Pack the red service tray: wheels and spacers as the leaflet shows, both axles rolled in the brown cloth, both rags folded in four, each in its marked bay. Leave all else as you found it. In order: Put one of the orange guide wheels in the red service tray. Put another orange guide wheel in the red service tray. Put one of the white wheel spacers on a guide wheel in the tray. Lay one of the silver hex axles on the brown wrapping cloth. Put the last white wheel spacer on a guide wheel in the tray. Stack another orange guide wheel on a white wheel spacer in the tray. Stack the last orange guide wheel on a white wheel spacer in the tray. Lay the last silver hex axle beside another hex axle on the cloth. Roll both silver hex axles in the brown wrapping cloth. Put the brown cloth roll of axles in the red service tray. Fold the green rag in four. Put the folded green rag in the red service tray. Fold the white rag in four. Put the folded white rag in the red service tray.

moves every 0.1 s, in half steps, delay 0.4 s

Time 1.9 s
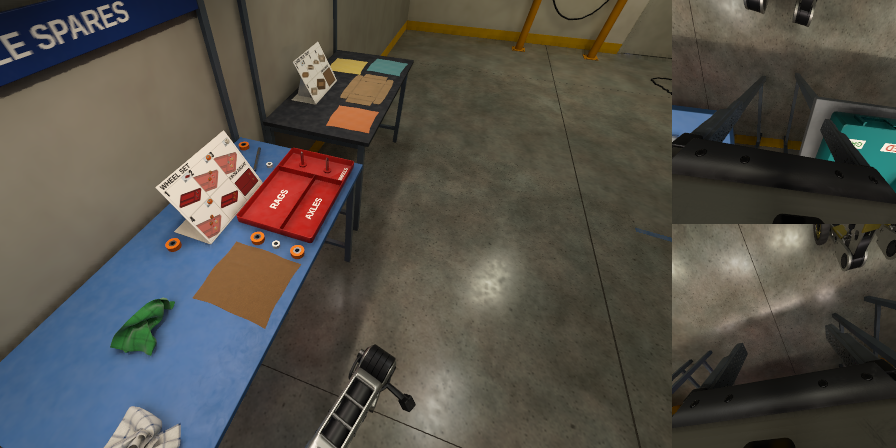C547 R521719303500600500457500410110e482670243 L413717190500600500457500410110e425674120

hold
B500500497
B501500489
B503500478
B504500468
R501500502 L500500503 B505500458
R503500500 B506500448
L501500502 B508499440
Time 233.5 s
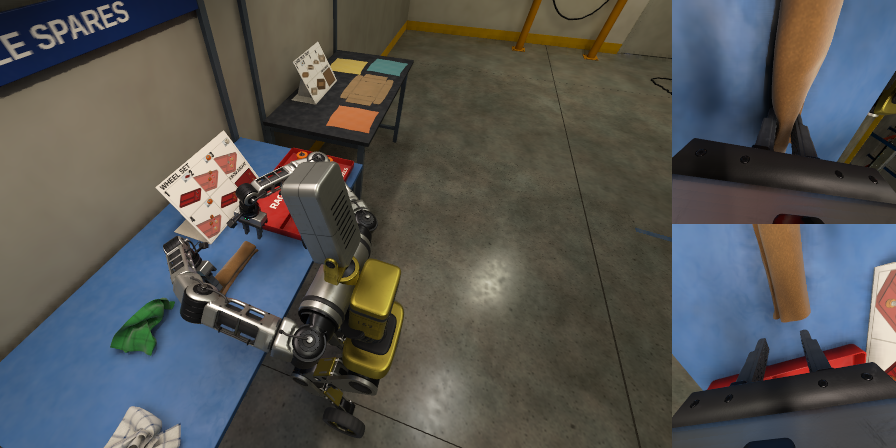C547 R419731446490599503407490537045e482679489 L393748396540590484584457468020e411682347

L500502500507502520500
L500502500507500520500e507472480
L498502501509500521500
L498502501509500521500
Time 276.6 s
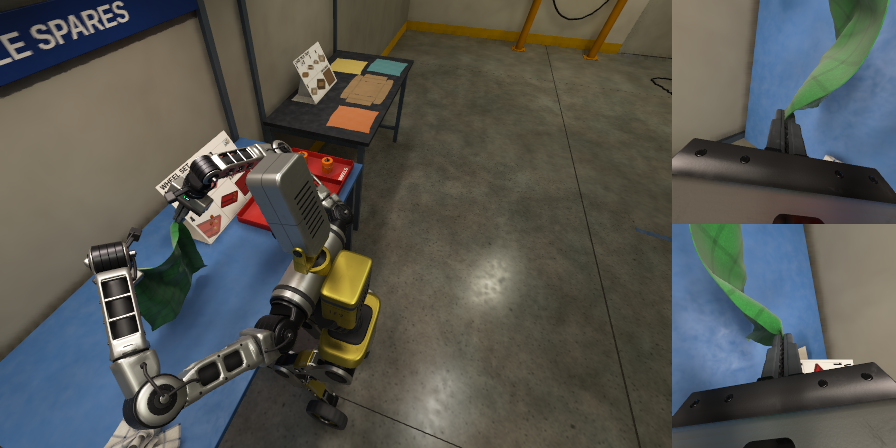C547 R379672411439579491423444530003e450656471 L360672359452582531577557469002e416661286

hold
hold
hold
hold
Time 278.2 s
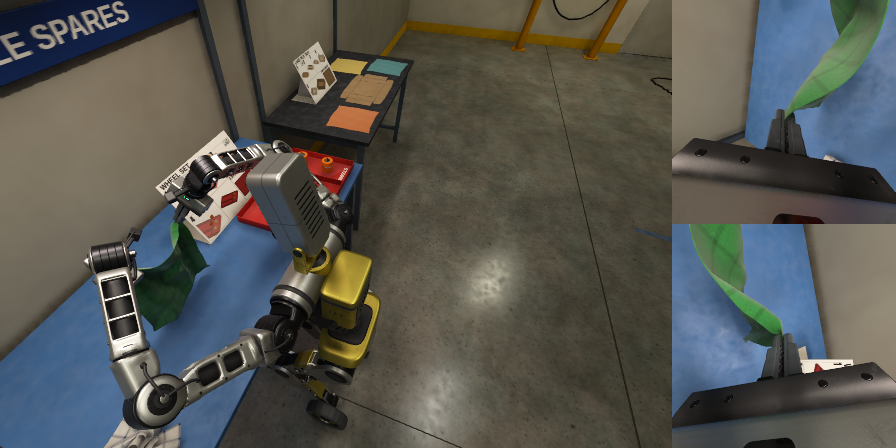C547 R379672411439579491423444530003e450656471 L360672359452582531577557469002e416661286

hold
hold
hold
hold
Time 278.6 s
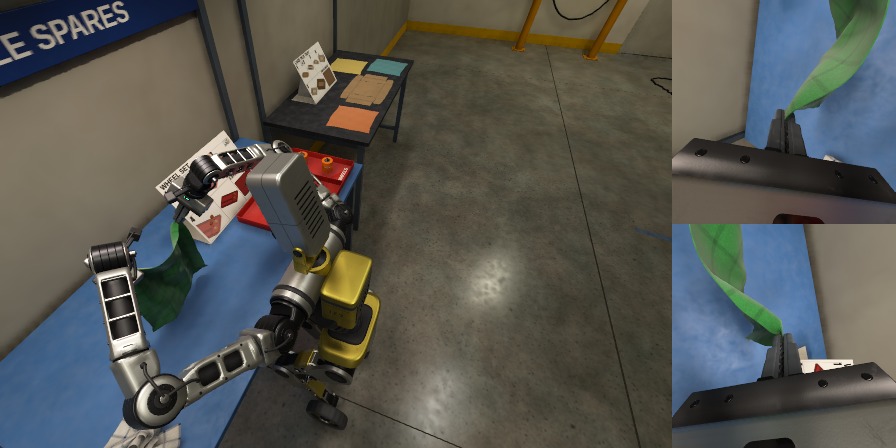C547 R379672411439579491423444530003e450656471 L360672359452582531577557469002e416661286

hold
hold
hold
hold
hold
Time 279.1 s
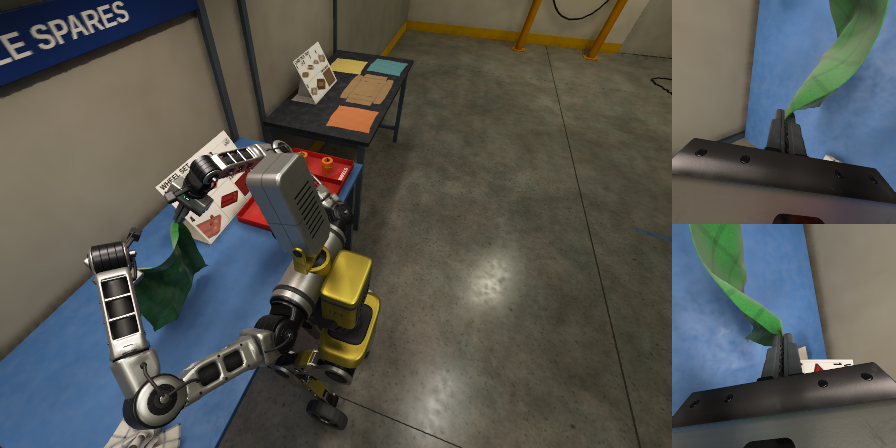C547 R379672411439579491423444530003e450656471 L360672359452582531577557469002e416661286

R508500501 L506500495
R516500501 L511500491
R521498501 L516498488501500502500
R525500503 L519500485
R528500504 L522500483
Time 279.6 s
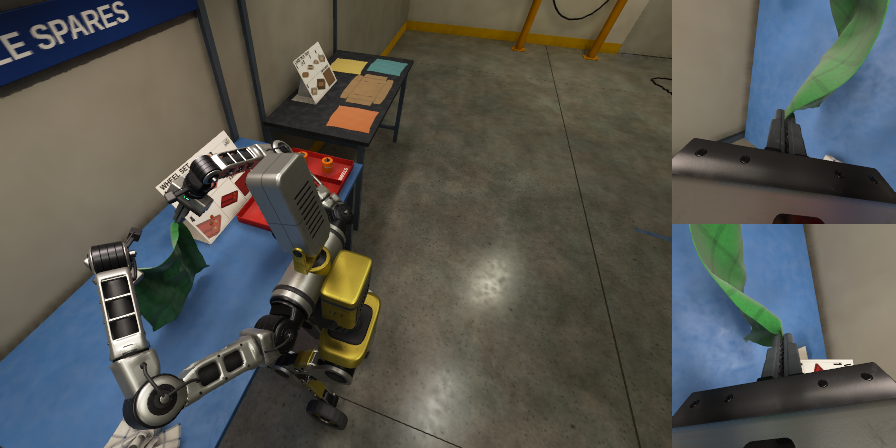C547 R379672411439579491423444530003e450656471 L360672359452582531577556469002e416661286

R530500502 L522500483
R528500501 L522500483
R527500502 L521500484
R521498501 L515498486
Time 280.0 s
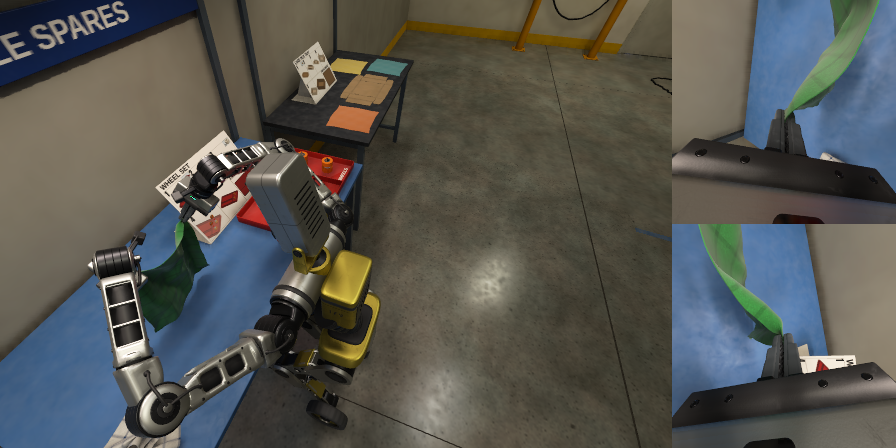C547 R383672412439579492423444530003e452656473 L363672356451582531576557470002e418663283

R514498502 L510498490
R507500500 L505500496
hold
R500500500
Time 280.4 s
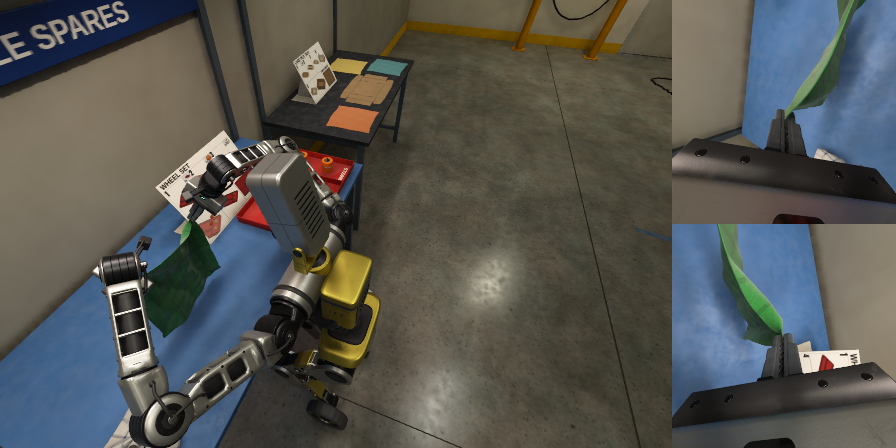C547 R390672412439579491423444530003e454655476 L368672352451582531576557470002e420665280

hold
hold
hold
hold
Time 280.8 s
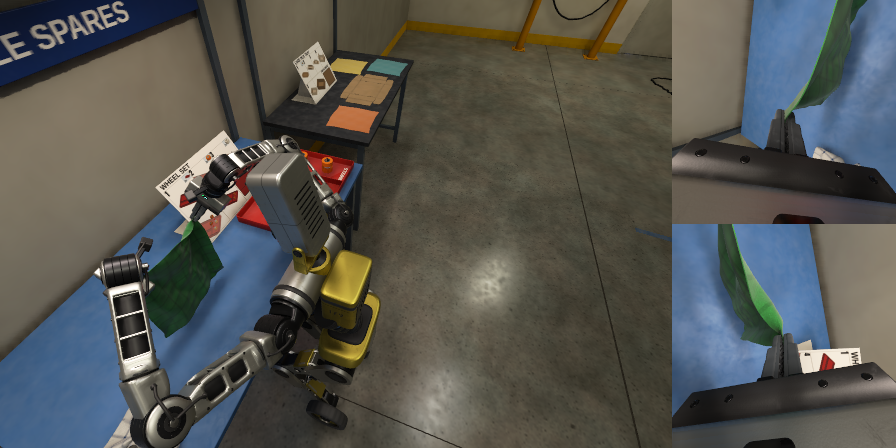C547 R392672412439579491423444530003e455655477 L369671352451582531576557470002e420666279

hold
hold
hold
hold
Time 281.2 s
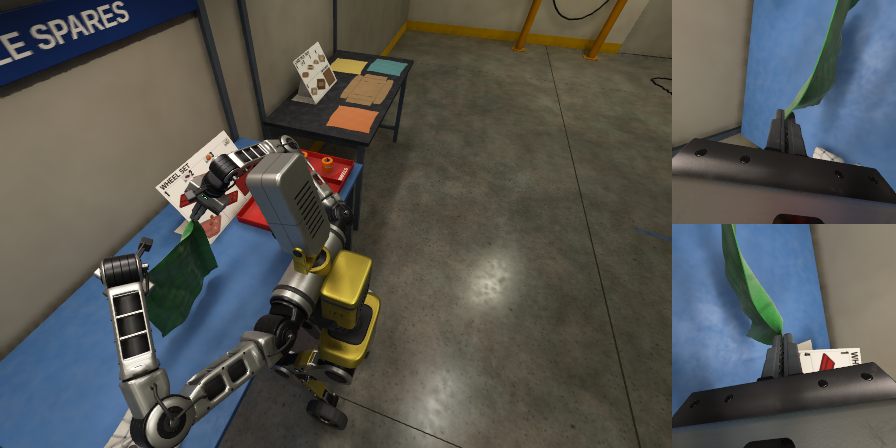C547 R392672412439579491423444530003e455655477 L369672352451582531576557470002e420666279

hold
hold
hold
hold
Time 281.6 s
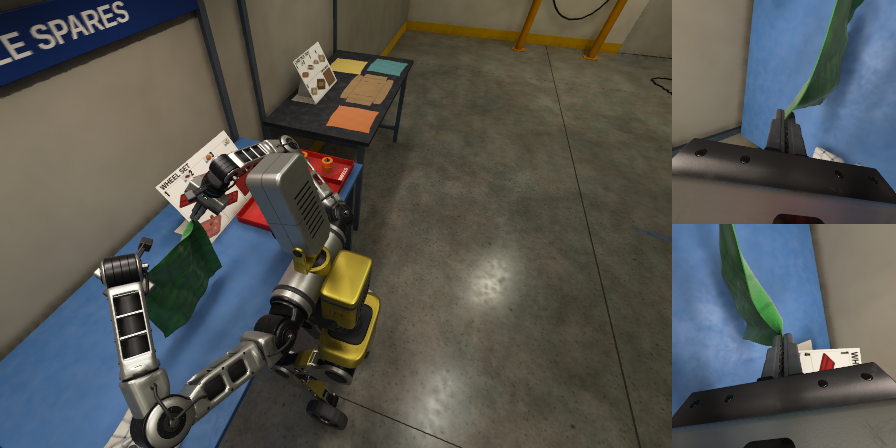C547 R392672412439579491423444530003e455655477 L369672352451582531576557470002e420666279

hold
hold
R497508502497500500500 L496508501499498498500
R491518505498500497500 L491518502499498496500
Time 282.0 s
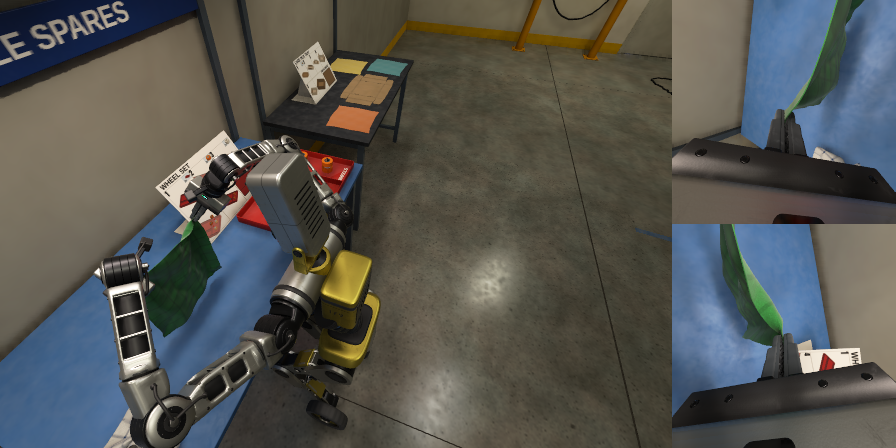C547 R392672412439579491423444530003e455655477 L369672352451582531576557470002e420666279

R486530508498500497500 L485530504499500496500
R482534509496500495500 L480534503499500496500
R479534511 L476534506499500496500
R476532511499500496500 L475532510498500497500
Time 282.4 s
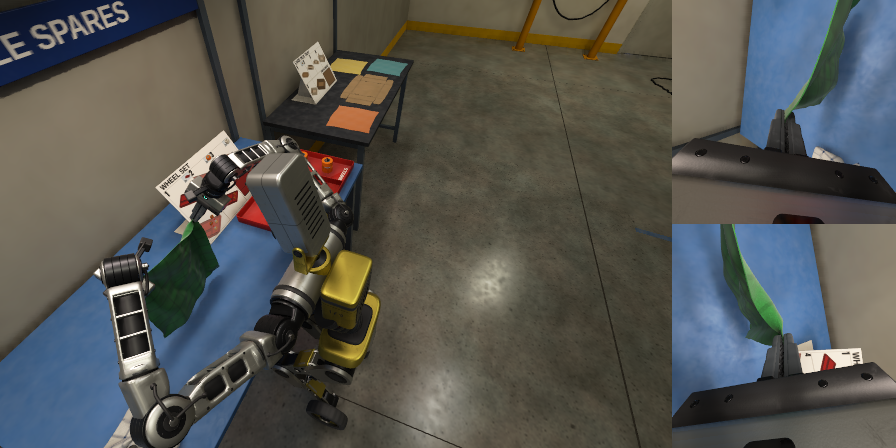C547 R391672412439579491423444530003e455655477 L369672352451582530577557470002e420666279

R473530511 L472530509
R469528512 L470528510
R469526512 L469526512
R469526512 L469526512
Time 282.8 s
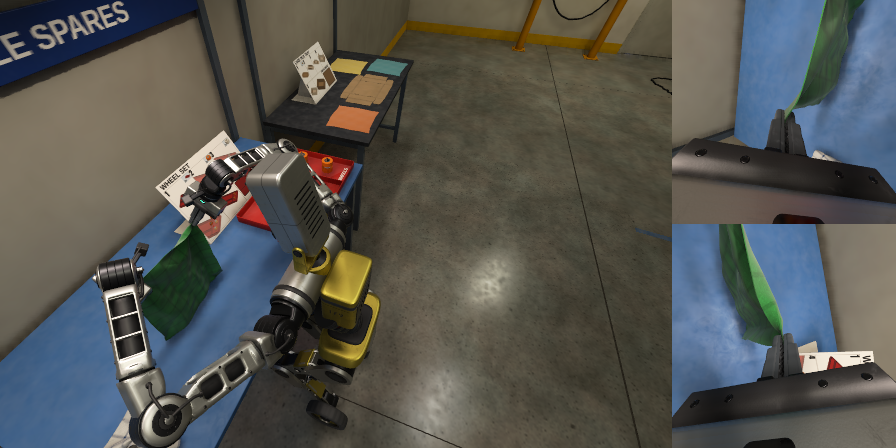C547 R387680415442581489421448532003e453659479 L364680353455584529579553469002e418668280

R469526512 L469526512
R469528512 L469526512
R469526512 L469526512
R469528512 L470528510
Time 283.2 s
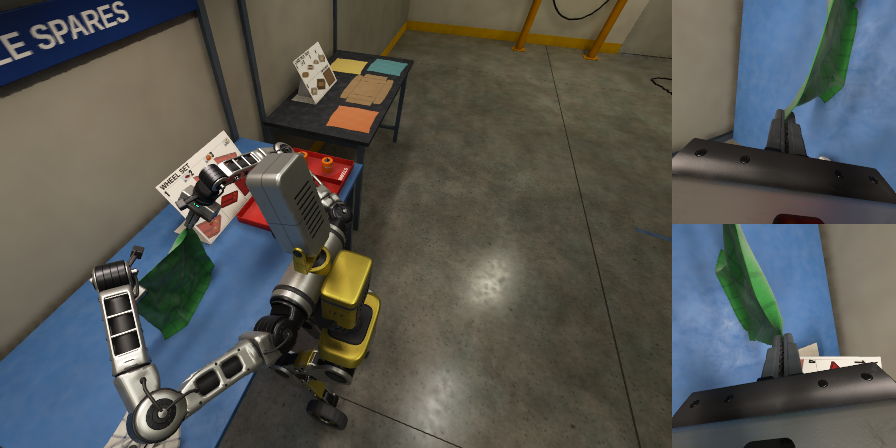C547 R380686417443582489420449532003e451663480 L357686355455585529579552469002e415669282

R470528510 L470528510
R471528512 L470528510
R471528512 L470528510
R470530510e493510498 L470528510
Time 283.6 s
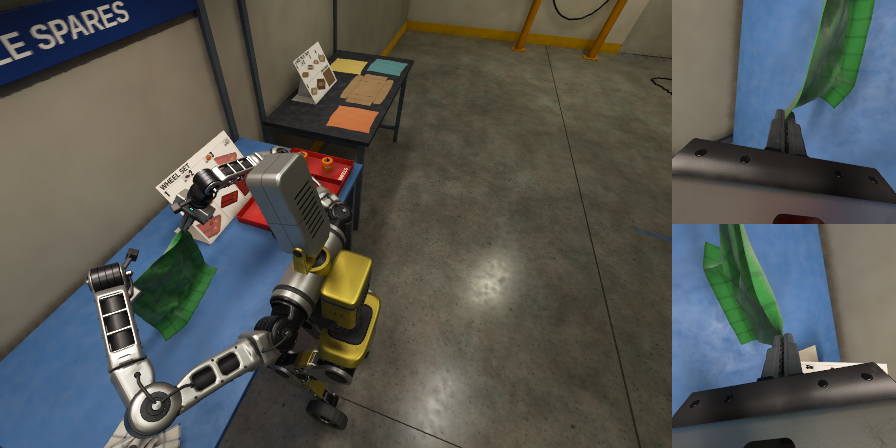C547 R373692420443582489420449532003e448667480 L350692358455585529579552469002e412669284

R470528510 L470530510
R471526512 L470528510
R471530512 L470528513
R470530510 L470528510
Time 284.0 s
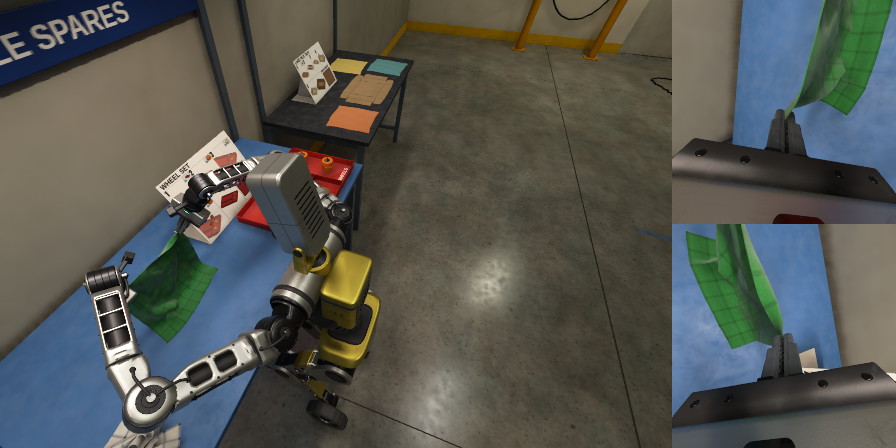C547 R367699422443582489420449531003e446671479 L344698360455585529579552469002e409670287

R470528510 L470528510
R470528510 L470528510
R470528510 L470528510
R471528512 L471528512
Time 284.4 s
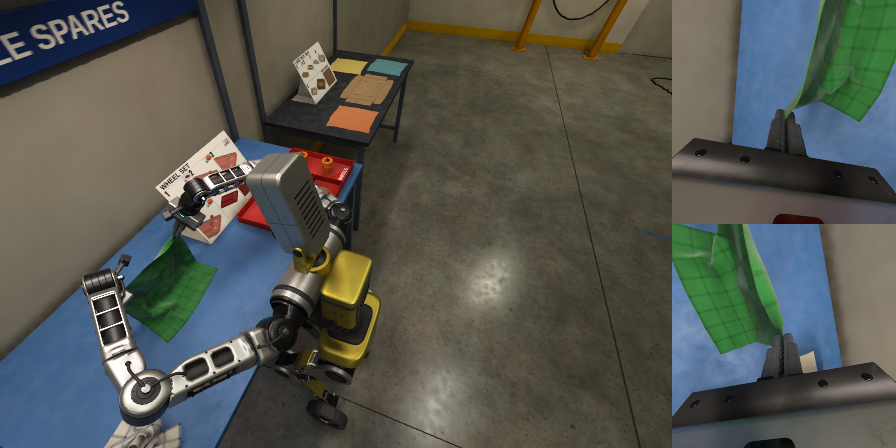C547 R360705425443582489420449531003e444674478 L337705363455585529579552469002e406671290

R477522510 L477522510e491500515
R485516507 L485514507e494496512
hold
L499502498
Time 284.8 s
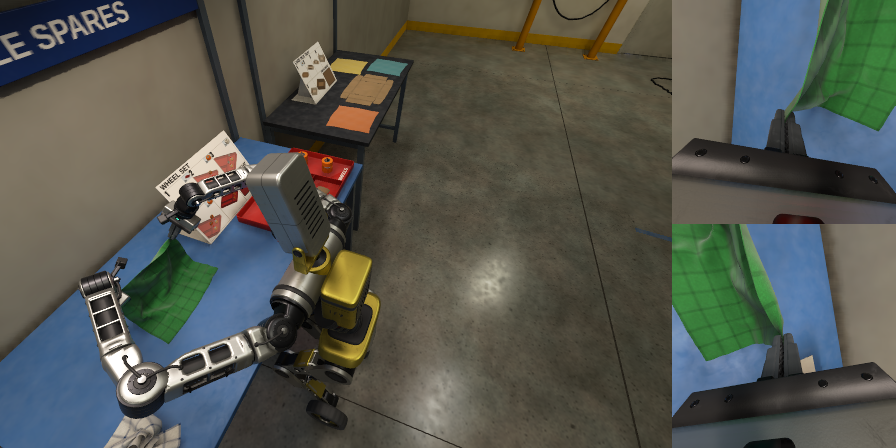C547 R354711427443582489420449531003e441678477 L331711365455585529579552469002e402673294

hold
hold
R498500501
hold
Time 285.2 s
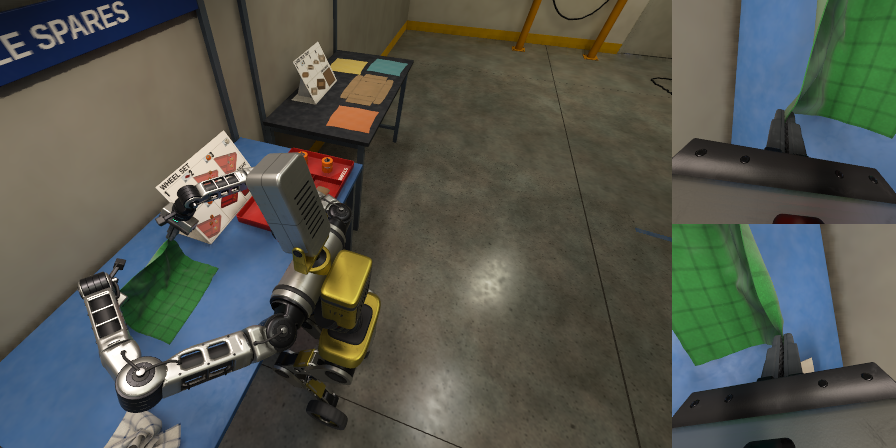C547 R351714428443582489420449532003e440680476 L328714366455585529579553469002e401673296

R506504498 L506504498
R514510495 L515508496
R521514494500498500500 L525514490500498500500
R528520491 L533518487
R531522488500498500500 L535520486502498499500
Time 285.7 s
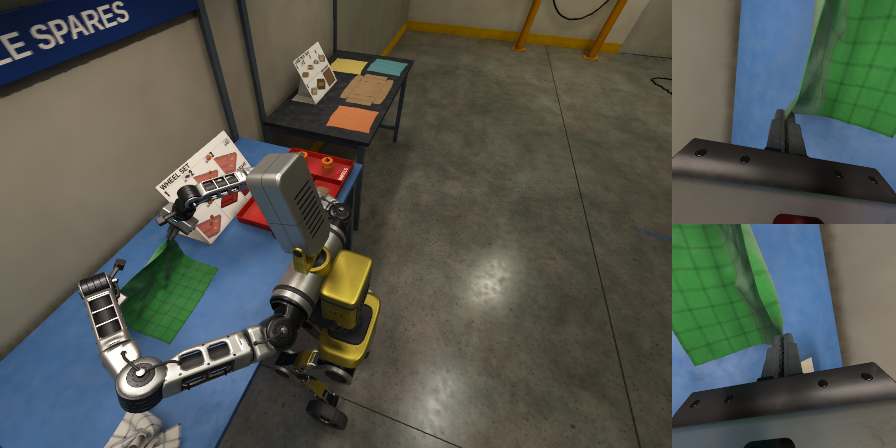C547 R351714428443581489420448532003e440680476 L328714366455585529579553469002e401673296

R530524490500496500500 L536520488502498499500
R531524491 L537522486500498500500
R531524491501498502500 L536524485500498500500
R528524491502498503500 L535524486500498500500
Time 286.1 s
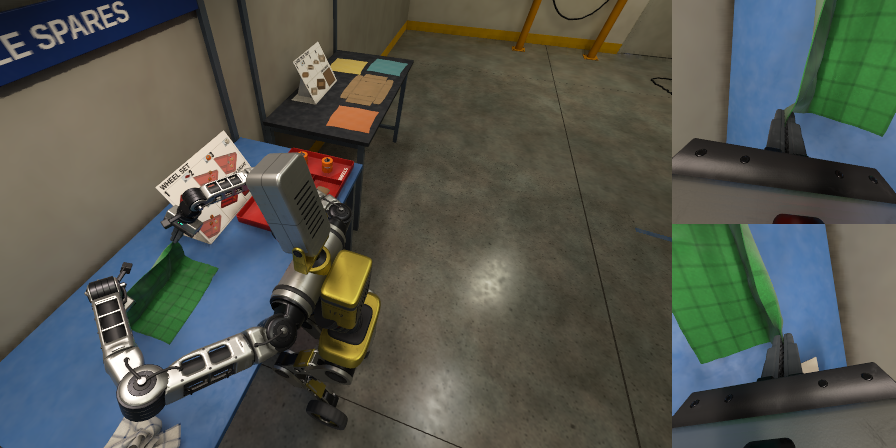C547 R355717427443581489420448531003e442681478 L333717364455585528579553470002e403674292

R525528490502498503500 L531526488500498503500
R525528490502500503500 L531526488501496504500
R525528490504500505500 L530526487504496505500
R525528490504498505500 L530528487504498505500
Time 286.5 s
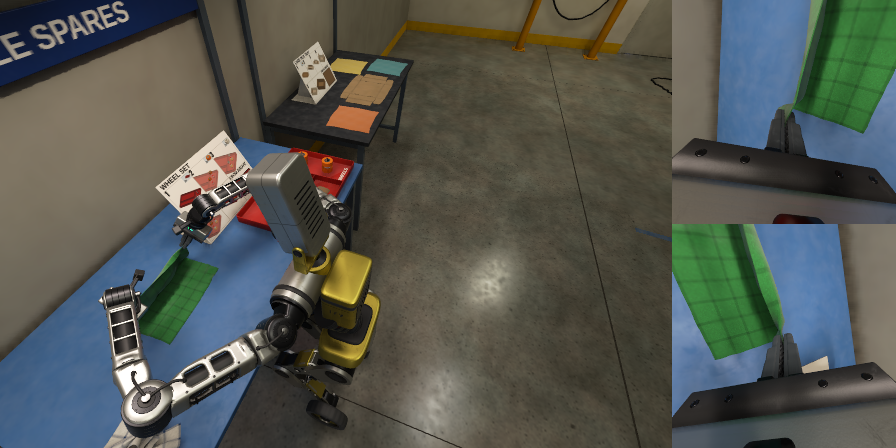C547 R362722425443581488420448529003e444683482 L341722361454584528580553471002e407677286

R525530490502498503500 L530530487501498504500
R524530492502500503500 L529530488501498504500
R522530493504500505500 L527530489502498506500
R521530494504500505500 L527532489502498506500
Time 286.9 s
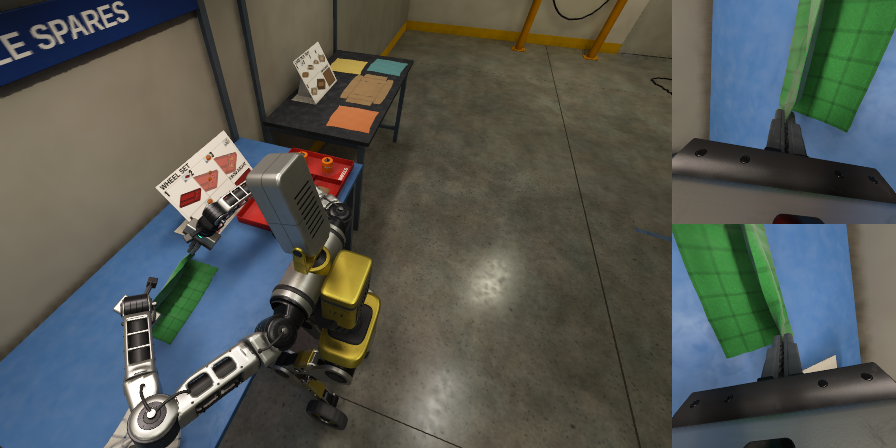C547 R368728422440579489421444527003e446685485 L348727358451583528579555474002e411682280

R520532493504500505500 L525534490502498506500
R520532493504500505500 L523536490502498506500
R520532493504498505500 L520536490500498507500
R516528495502500506500e500508500 L518530491502498506500
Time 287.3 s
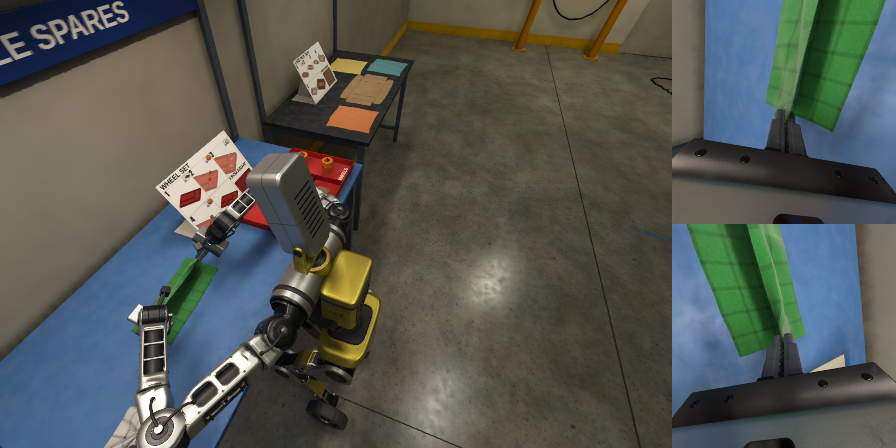C547 R373735421438578491423441525003e446688486 L354734356448580528577559476002e415687275

R513520497501500504500e500506500 L514520495501500504500
R508510497501500502500 L508510497
hold
L500502500
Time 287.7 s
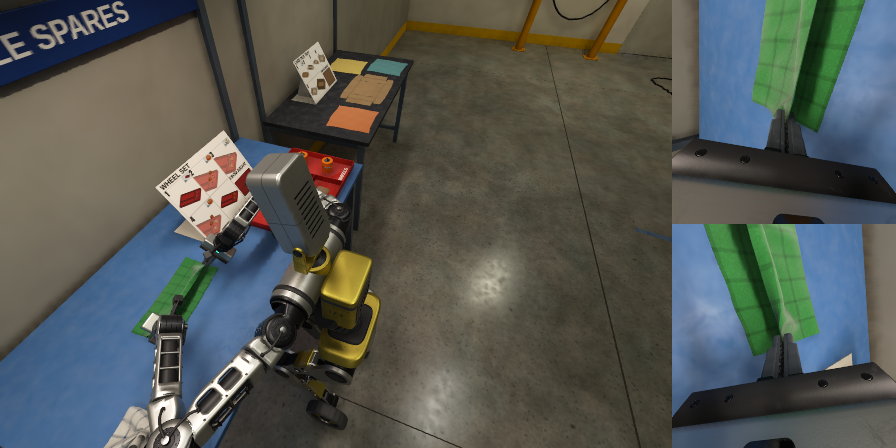C547 R377742419435575492425438523003e446691487 L359741353443577528574563477002e419692272

hold
L500500500
hold
hold
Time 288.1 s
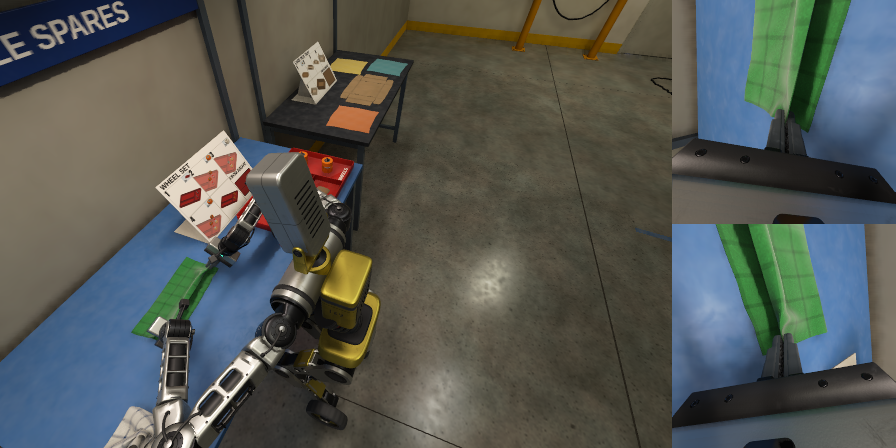C547 R379745418433574493427436523003e446692487 L361744353442576529573564477002e420693271

R504504502503500500500 L504506499501500502500
R508510501504502499500 L508510497
R510512500 L509512495
R509510498502502499500 L508512497
R506506501 L504508499
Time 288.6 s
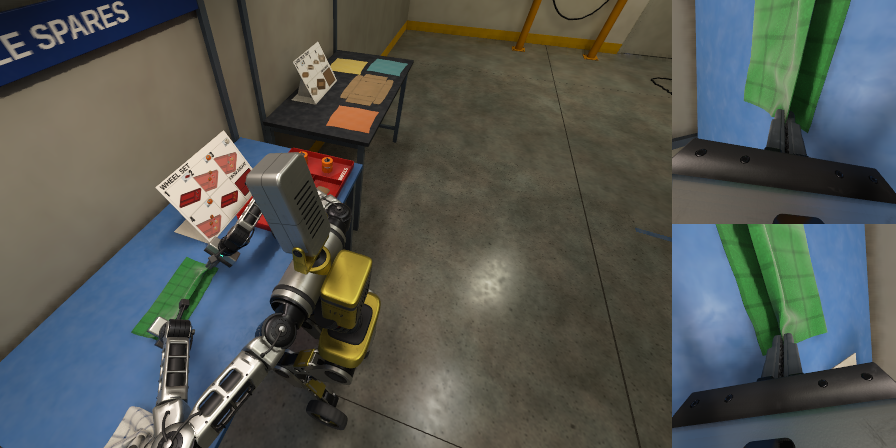C547 R379744418433574493427436523003e446692487 L361744353442576529573564478002e420693271

hold
hold
hold
R500500500502500499510 L502500499500500500511
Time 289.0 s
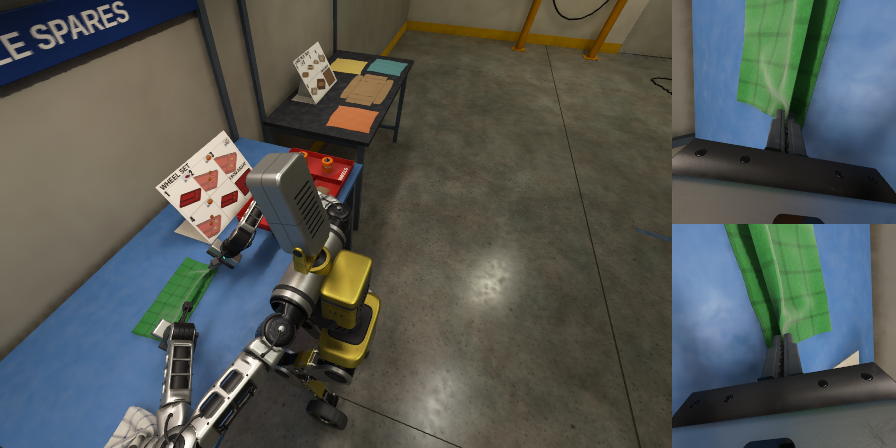C547 R381747418433575495427436522003e446693486 L363747352442576529573565478002e421694270

R504502499 L505500496
R510502497 L509498495500498500500
R518500494 L516498495
R522498493 L522498496
R521498494 L521498494
R518496494 L519496495
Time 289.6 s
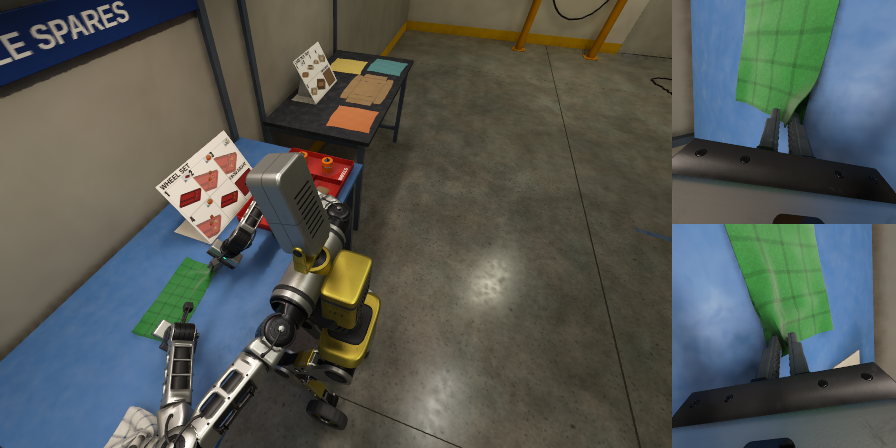C547 R381747418434575496426436522013e445693486 L364747352442576529573565478013e422695269

R516492495500500497500 L515490496498500497500
R514488495500500493500 L510486497498500494500
R508482497498500491500 L506482498498500491500
R504480499497500492500 L504480499498500491500
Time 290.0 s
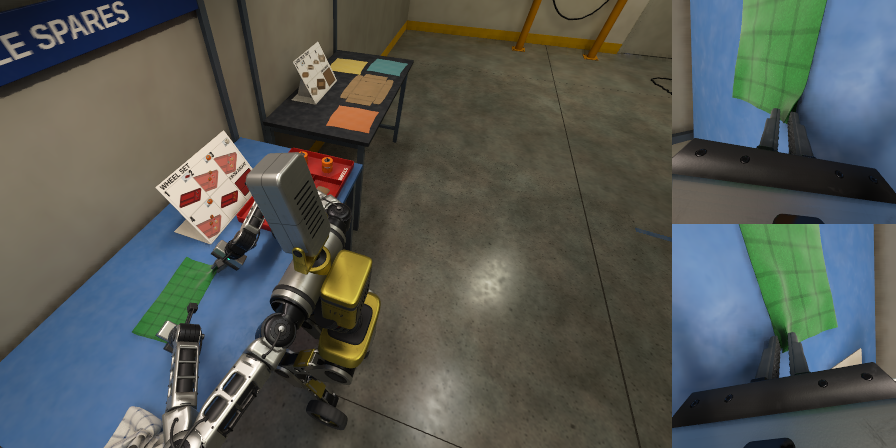C547 R386747417434575496426436522013e446693486 L368747351441576528573565478013e425696268

R506478501497502492500 L504478499498500491500
R506478498498500491500 L504478499495500491500
R506478498498500491500 L504478499495500491500
R504478499498500491500 L504480499498500491500
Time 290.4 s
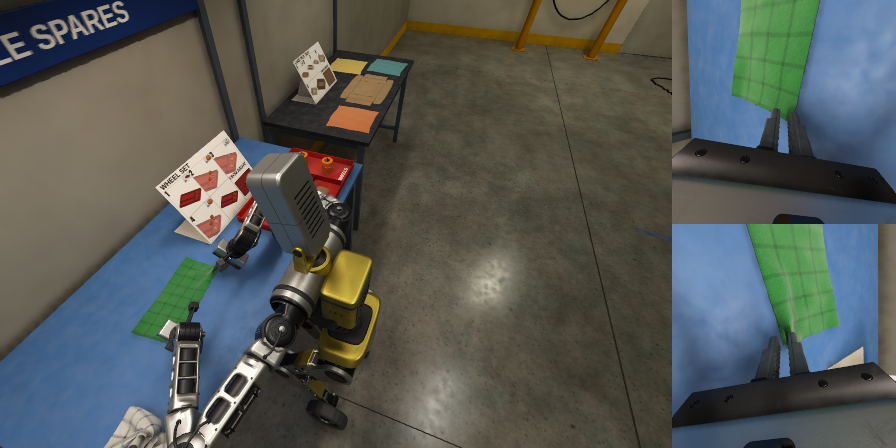C547 R388744416437577495424439522013e446691486 L370744350444578527576561478013e426696267

R503482500497500492500 L504484499500500493500
R503488498498500494500 L504488499
hold
hold
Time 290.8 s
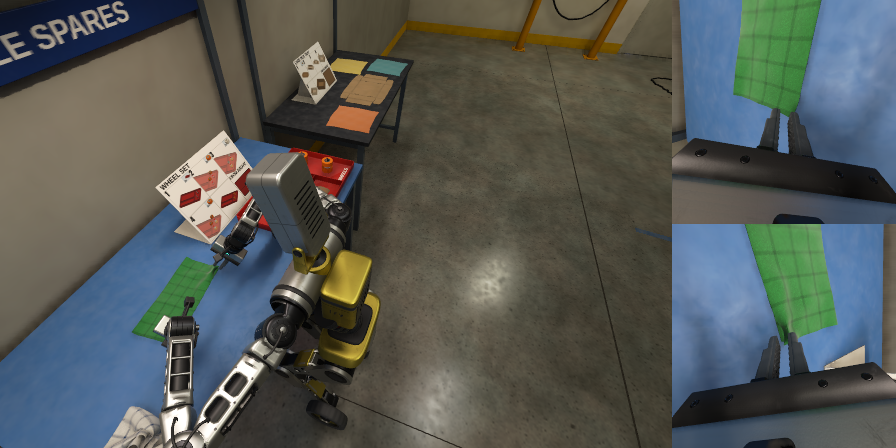C547 R390739416442581494420445524013e447688486 L371739350450583525580556476013e424694268

hold
R498500501504494499520 L493498510502494496520
R500498503510488497500 L488496524504486492500
R498496504515482493500 L481494537504478489500
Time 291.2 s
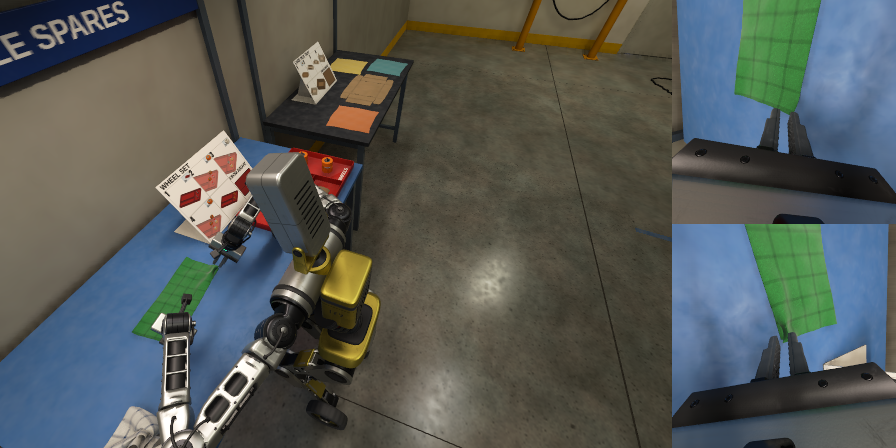C547 R390736416445583493418448524013e447686486 L372736350453584525581553476013e424694268

R498496507520478493500e496478488 L477492545505472486500
R499496506522476493500 L477490548506468485500
R499494506522476493500 L478490550506468485500
R499496506521478491500 L478490550506470485500
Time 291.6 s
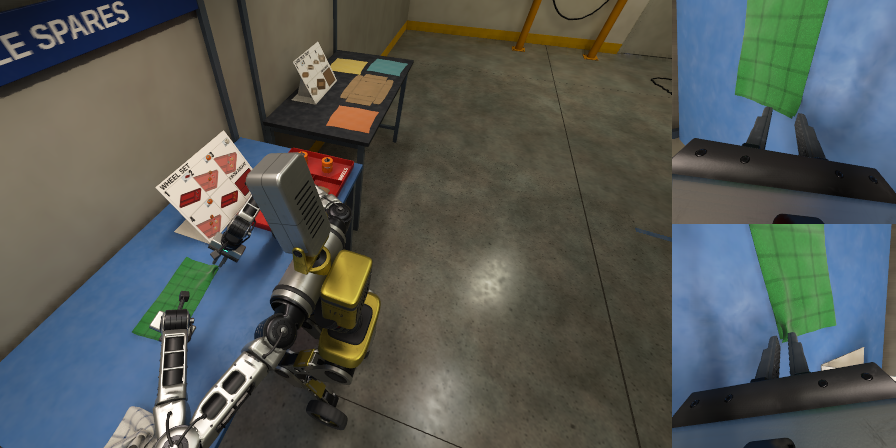C547 R390736416447584494416448519013e447685486 L371736352454585524584551481033e420691271

R498496507521478491500 L476490551507470487500
R498496507521476491500 L476490551507470487500
R498494507521476491500 L478490550506470485500
R499494506522476493500 L478490550507470487500
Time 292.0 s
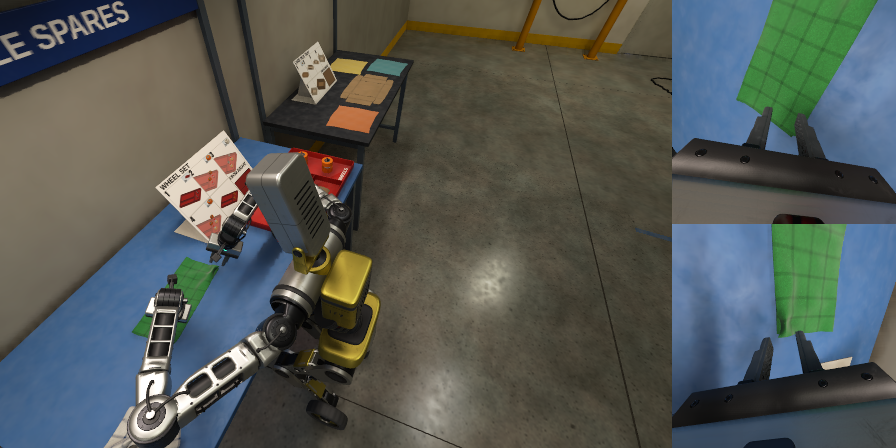C547 R390735417452588499412452496033e446681484 L366734362459589518591541503033e407682283

R498494504522476493500 L479492551506470488500
R496494505521476491500 L483496553506468488500
R495496506520476493500 L487498558507468490500e480484566
R496500505517474492500 L491502560505468491500
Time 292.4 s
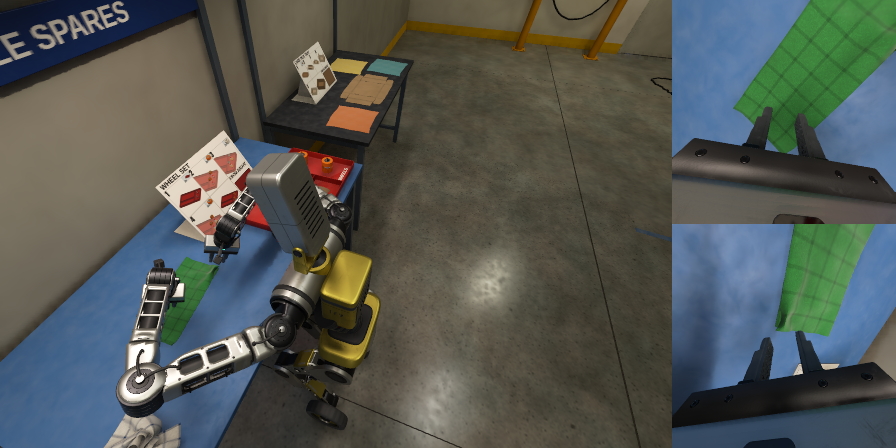C547 R389734419458590505412460473033e444678481 L360732374465593513592530526033e399677297

R494502502514472492500 L493504563507468492500
R492504499511472491500 L493508563507468492500
R492506499508470491500 L493506563507466492500
R492506499508470491500 L495506562505466491500
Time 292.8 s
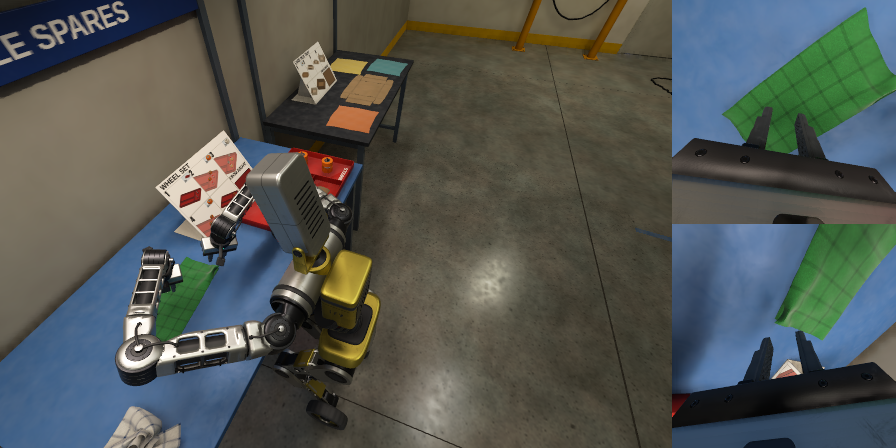C547 R389733420461591512418471451033e443675477 L357731386472595510585520549033e393674311

R490506500508470491500 L493504563505468491500
R492506499508470491500 L493506563505468491500
R492506499508470491500 L493506563505468494500
R492506499508470491500 L495506562505468494500
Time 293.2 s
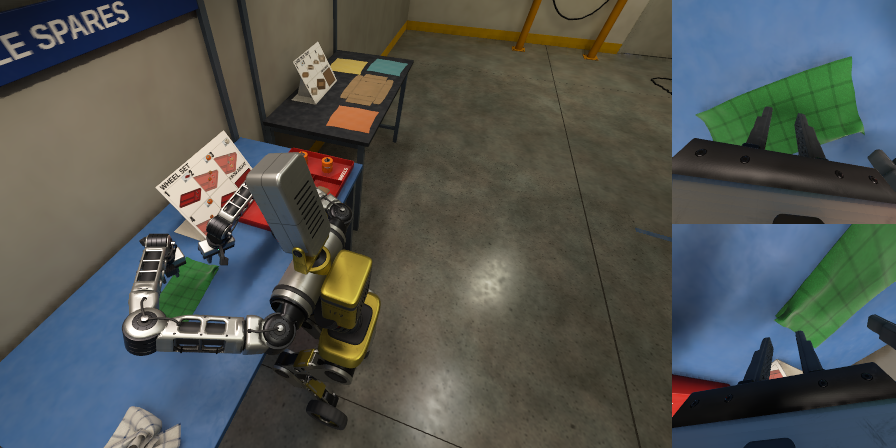C547 R387734420465593512429482432033e442675476 L355732399476597507571512570033e390673327

R492508499510470493500 L495508562507468492500
R489516499510472493500 L500524558505476494500
R487524500507478492500 L503540553503486498500
R490530500504488495500 L505542539
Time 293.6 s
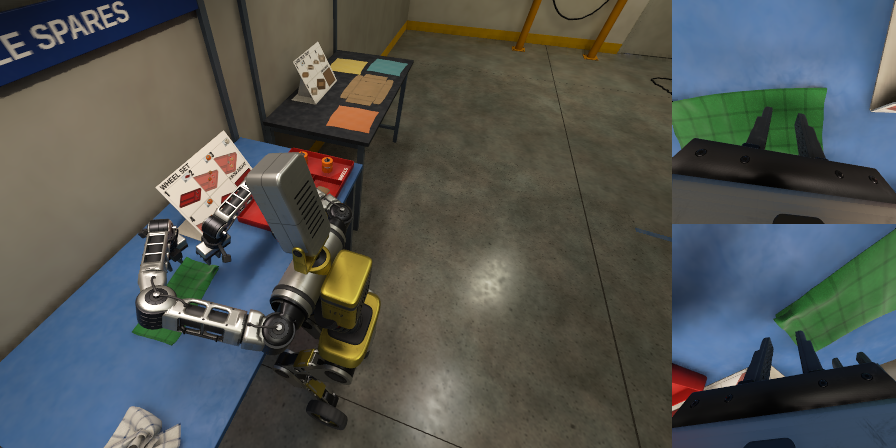C547 R385735420468594510446491417033e441677475 L354733413481598505552505586033e390676343

R493528500 L504532525
R494518499 L503518510500500500500
R497506500
hold
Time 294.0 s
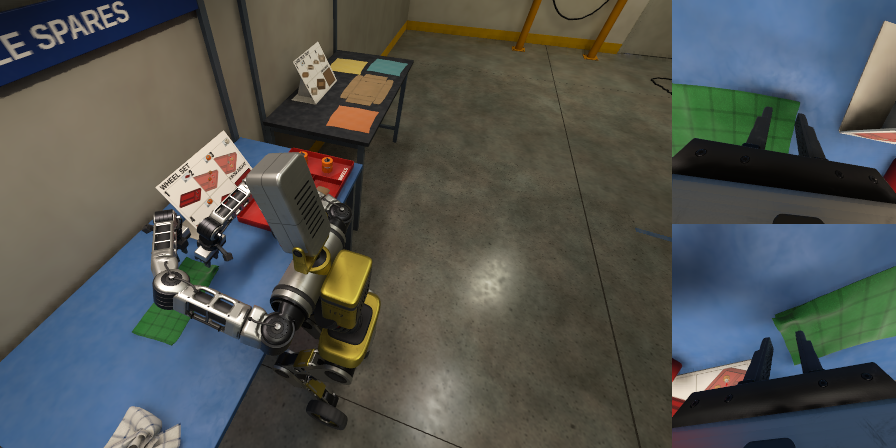C547 R383739419472596510464499407033e439679473 L354738426485599506535500594033e392681357

hold
hold
hold
L498498501
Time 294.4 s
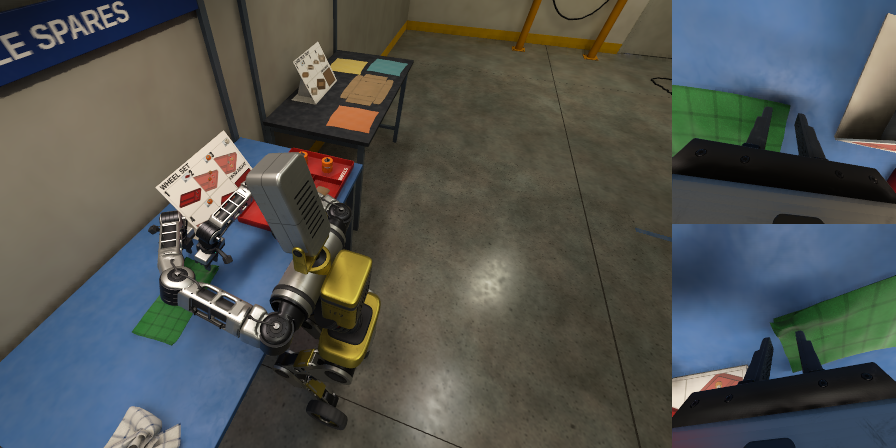C547 R382743419473596510465500406033e438681472 L354743430485599505535500594033e392683361

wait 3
R501514502 L501514502
R502526503 L504526502
R502532503 L504532502
R501530502 L503530500
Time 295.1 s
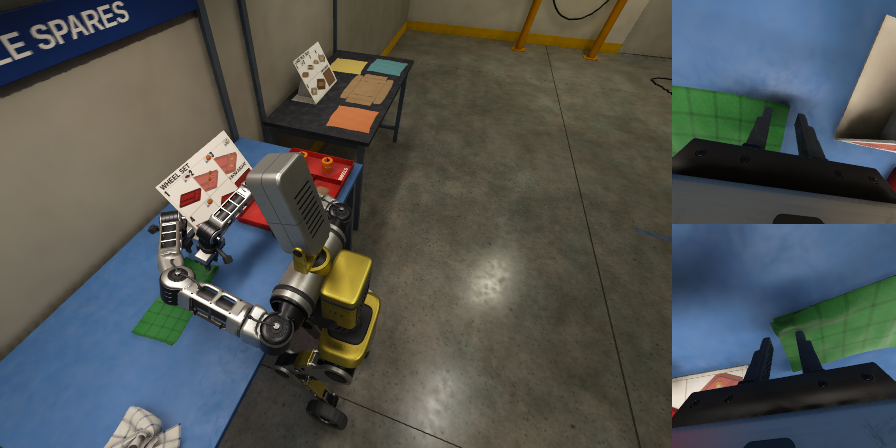C547 R382743420473596510465500406033e438681473 L354743430485599506535500594033e392683361

R501518502 L503518500
L500506500501500502500
hold
hold
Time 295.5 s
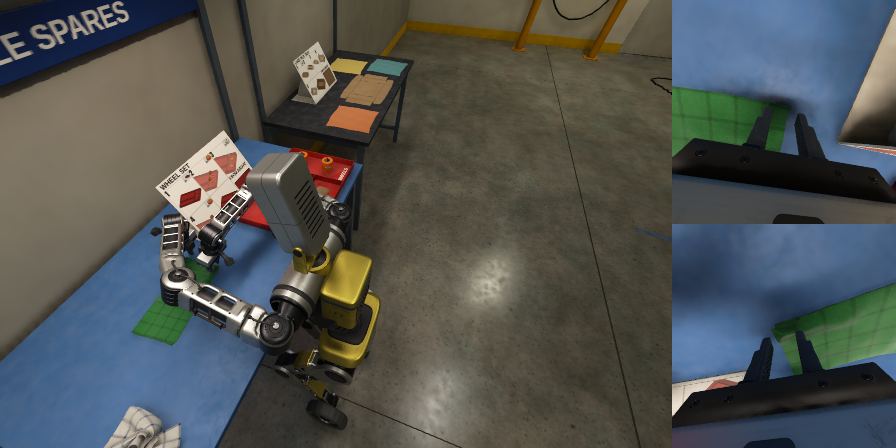C547 R382747420473596510465500406033e438683473 L355747430484599506535500594033e392685361

hold
R500502500 L500502500
R497504500 L500504500
hold
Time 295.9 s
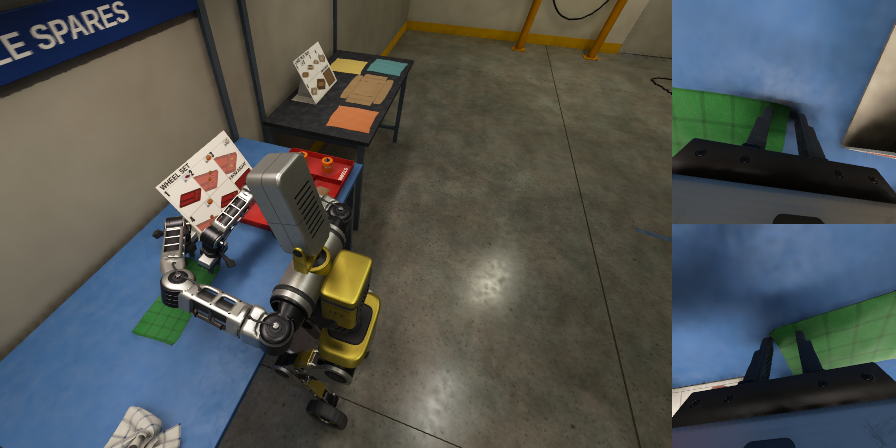C547 R382749420473596510465500406033e438684473 L355750430484599506535500594033e392686361

R500502500 L500504500
R500502500500500503500
R498504501 L498504501
R498504501500500500500 L498504501
L500504500
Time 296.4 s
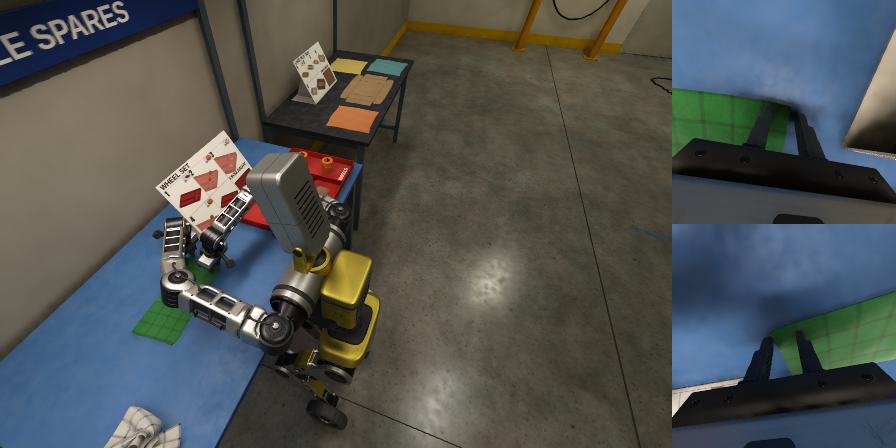C547 R382750420473596510465500406033e437685473 L355750430484599506535500594033e392687361

hold
hold
R499504498500500500497 L499504498500500500497
R498504497 L498504497500500500496
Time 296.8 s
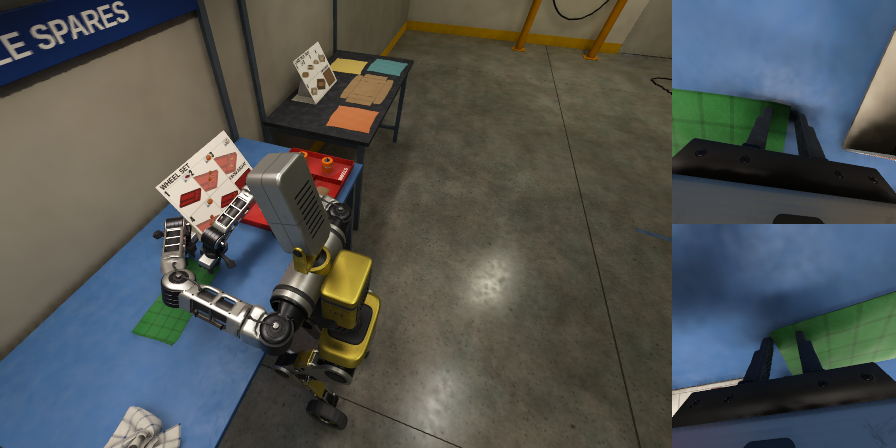C547 R382750420472595510465499406033e438685473 L355751430484598506535500594033e392687361

R496504495502500499497 L498504494502500499497
R498504494 L497504492
R497504492500500500497 L497504492499500498497
R497504492 L497504492
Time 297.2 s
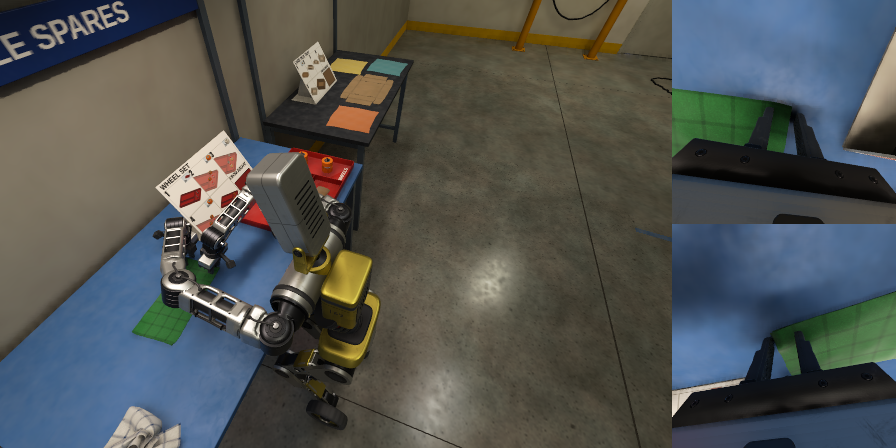C547 R382750420472595510465499406030e437685473 L355751430483598506535500594029e392687361

R497504492500500500497 L498506494500500500497
R497506492 L497506492
R498506494500498500497 L497506492500500500497
hold
